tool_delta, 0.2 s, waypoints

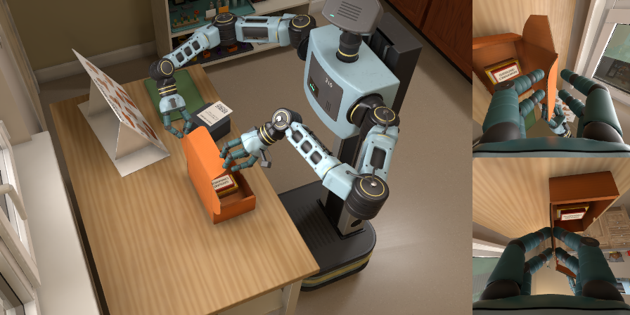R -166 1300 1163, 29 71 -65, 93 -5 36, 0, tips 18 -5 130, 19 8 131, -19 12 129, -19 -2 128. L -4 1213 980, -72 68 -11, -63 -72 -29, 23, tips 19 21 131, 19 -18 130, -19 -18 130, -19 19 131. Base. Camera 1477, 1 77 63, 100 -1 0

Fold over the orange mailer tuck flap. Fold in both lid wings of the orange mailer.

R500500500499500499500t500514493i500477488m500483492r500515491 L557534514536467477507t500502500i500495501m500495501r500503501 B500500500
